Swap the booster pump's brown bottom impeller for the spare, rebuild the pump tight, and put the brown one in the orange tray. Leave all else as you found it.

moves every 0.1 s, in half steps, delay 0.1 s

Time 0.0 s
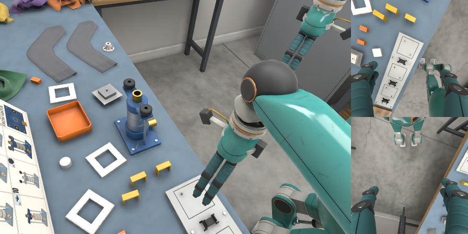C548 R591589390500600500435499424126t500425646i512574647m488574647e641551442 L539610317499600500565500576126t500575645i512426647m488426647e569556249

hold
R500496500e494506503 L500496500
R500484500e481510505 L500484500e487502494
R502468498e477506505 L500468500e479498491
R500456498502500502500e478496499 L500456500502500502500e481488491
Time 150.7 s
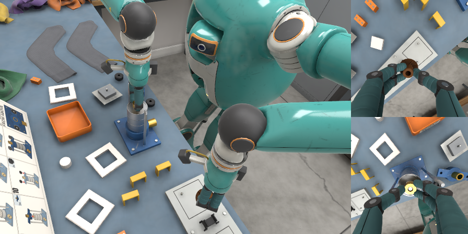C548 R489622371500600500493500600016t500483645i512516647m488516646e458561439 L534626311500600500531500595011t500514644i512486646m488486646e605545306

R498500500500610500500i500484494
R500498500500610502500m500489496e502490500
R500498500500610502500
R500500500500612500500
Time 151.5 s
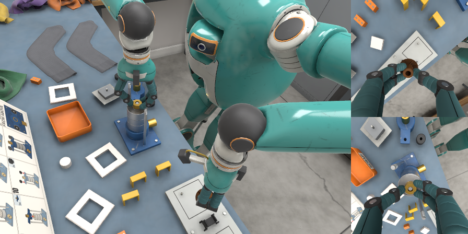C548 R488622372500600500600500497015t500483645i512516647m488515645e458559439 L534626311500600500531500595011t500514644i512486646m488486646e605546306

R500500500500610500500t500523489i500480492m500485494
R500498500500610502500t500525487i500478490m500483493
R500500500500612502500e502488500
R500500500500612500500m500484493
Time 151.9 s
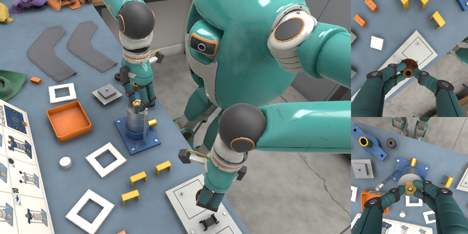C548 R488622372500600500565500424015t500484645i512515646m488515645e458557440 L534626311500600500531500595011t500514644i512486646m488486646e605546306

R500498500500610500500i500479491
R500500500500612500500t500522489i500481492m500487495e502488500
R500500500500612500500t500518492i500484494m500490496
R500500500500610502500
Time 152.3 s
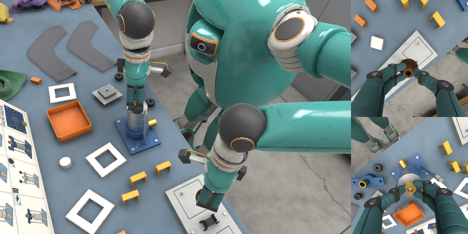C548 R489622372500600500487500401015t500483645i512515646m488515645e458555440 L534626311500600500531500595011t500514644i512486646m488486646e605545306

R500500498500610502500t500521490i500482492m500487495e502486500
R500500498500612500500t500519492i500484494m500489496
R500500498500612500500t500521490i500482492m500487495
R500500498500610500500t500524488i500480491m500485494e506482497
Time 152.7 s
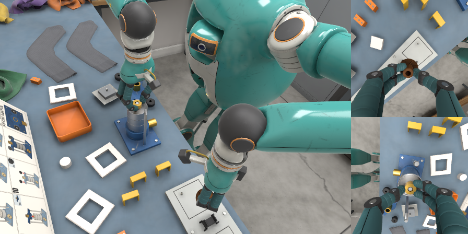C548 R489622372500600500418500443015t500483645i512515646m488515645e458553440 L534626311500600500531500595011t500514644i512486646m488486646e605546306

R500500498500610500500t500525487i500479490m500484493
R498500500500612500500t500522489i500481492m500486494
R498500500500612500500t500517492i500486494m500490496
R498500500502610500500t500506498i500495499m500496499e509480495
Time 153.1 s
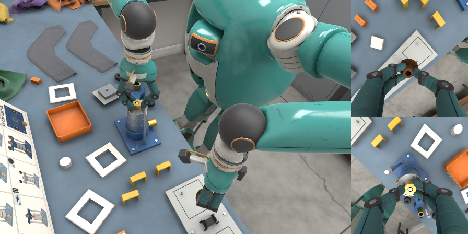C548 R489622372500600499403500522015t500483645i512515646m488515645e460549439 L534626311500600500531500595011t500514644i512486646m488486646e605545306

R498500500502596500500t500499500i500501500m500501500
R500500500500518500500t500498500i500502500m500502500
R500500500500436500500t500497500i500503500m500503500
R500500502500396500500i500503500m500503500e494514501
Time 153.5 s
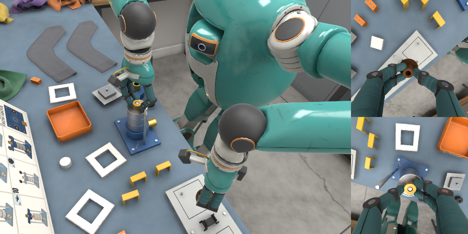C548 R489622372500600500417500555020t500481645i512517647m488517646e461547439 L534626311500600500531500595011t500514644i512486646m488486646e605545306

R500500502500388500500m500503500
R500500502500390500500i500503500m500501500
R500498500500390498500t500499500m500501501e495512503
R500500500500390498500
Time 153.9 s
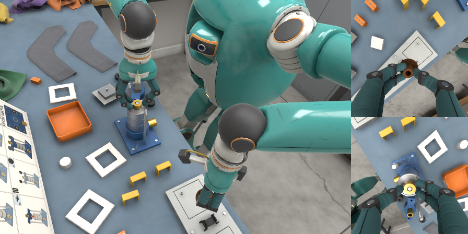C548 R489622372500600500403500476024t500479645i512520647m488519646e459551439 L534626311500600500531500595011t500514644i512486646m488486646e605545306

R500500500500390500500t500499500m500501501
R500502502500390500500t500499500m500501500e498512502 Lt500482492m500517493
R500500502500388500500m500501500
R498500500500388500500m500501500
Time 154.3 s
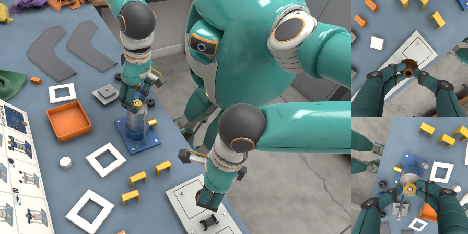C548 R489622372500600500452500412026t500478645i512521647m488520647e458553440 L534626311500600500531500595011t500514644i512486646m488486646e605545306

R498502500500390498500e498510500
R498500498500390498500 Li500516493m500516493
R498498498500390500500
R500500500500388500500
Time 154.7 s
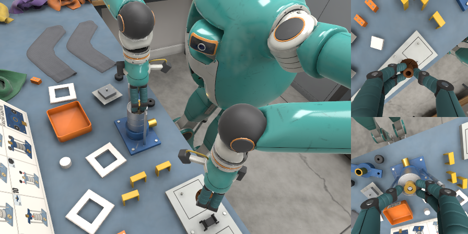C548 R488622372500600500534500406027t500478645i512521647m488521647e458556440 L534626311500600500531500595011t500515645i512486645m488487645e605545306

R500500500500390500500e498506500 Lt500483493i500515494m500515494
R500500498500388500500
R500500498500388500500
R500500498500390500500e500504500 Li500514494m500513494
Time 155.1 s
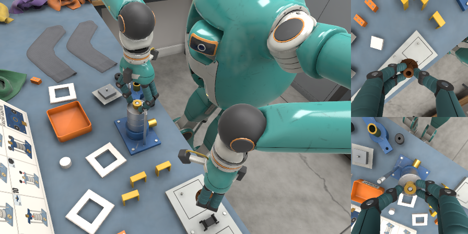C548 R488622372500600500592500462027t500478645i512521647m488521647e458558440 L534626311500600500531500595011t500515645i512486645m488487645e605546306

R500500500500390500500 Lt500484493i500513495
R500500500500390500500 Lt500485494i500512495m500512495
R500500498500390498500e500506500
R500500498500388498500
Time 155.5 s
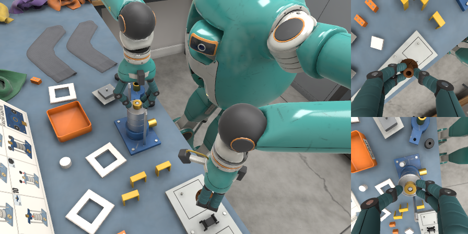C548 R488622372500600500590500543027t500478645i512521647m488521647e457560439 L534626311500600500531500595011t500515645i512486645m488487645e605545306

R502500498500388500500 Lm500511495
R502502500500390500500e500504500 Lt500486494i500511496
R500500500500390500500t500504500i500496500m500496500
R500500500500390500500t500505500i500495500m500495500
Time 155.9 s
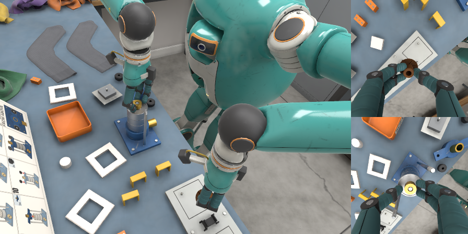C548 R488622371500600500529500596027t500478645i512521647m488521647e458561439 L534626311500600500531500595011t500515645i512486646m488487645e605545306

R502500500500398500500i500495500m500495500
R502500500500436500500t500501500i500499500m500499500
R500500500500476500500t500511496i500492497m500492497
Rt500521490i500484493m500484493
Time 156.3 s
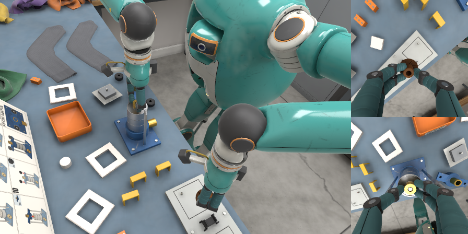C548 R489622371500600500470500595019t500481646i512518647m488517647e458562439 L534626311500600500531500595011t500515645i512486646m488487645e605546306

Rt500526486i500479491m500479491
R500498500500508500500t500520490i500485493m500484493e500492502
R500498500500546500500t500521490i500484494m500483493e500490502
R498498500500588500500m500482493
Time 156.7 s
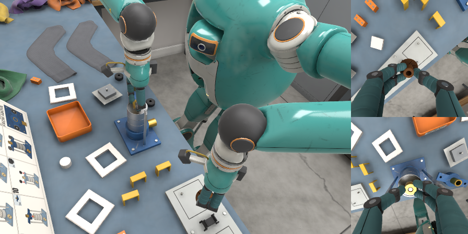C548 R489622371500600500476500597015t500484644i512515646m488516646e458562439 L534626311500600500531500595011t500515645i512486646m488487645e605545306

R498498500500608500500t500522490i500483494
R498498502500612500500e500492502
R498498502500610502500
R500498502500610502500
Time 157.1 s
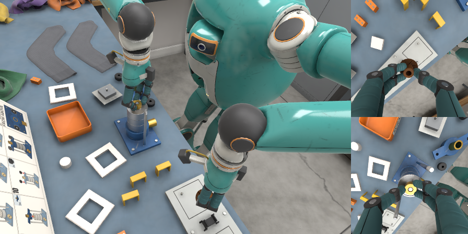C548 R488622371500600500553500585015t500484645i512515646m488516646e458561439 L534626311500600500531500595011t500515645i512486646m488487645e605545306

R500498502500612500500t500520490i500485493m500483493e500492502
R500498500500612500500t500519491i500486494m500484494
R500498500500610502500m500485494
R500498500500610502500t500518492e500490502
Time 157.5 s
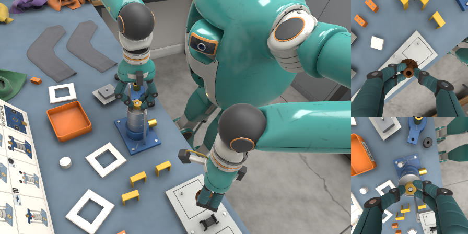C548 R488622372500600501598500518015t500484645i512515646m488516646e458560440 L534626311500600500531500595011t500515645i512486646m488487645e605545306

R500500500500612500500
R500500500500610500500t500519491
R500498500500610500500t500522489i500484493m500483493e500488502
R500498500500610500500t500524488i500482492m500481492 Lt500485493m500510496
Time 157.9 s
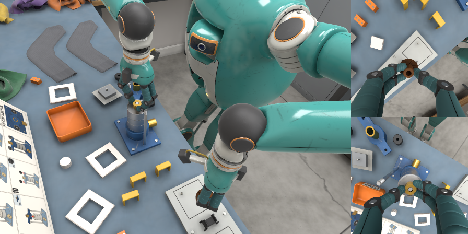C548 R488622372500600501580500440015t500484645i512515646m488516646e458558440 L534626311500600500531500595011t500515645i512486646m488487645e605545306

R500500500500612502500t500525487i500481491m500480491
R500498500500612502500
R500498500500612500500i500482492e502486500 Lt500484493i500512495m500512495
R500500500500612500500
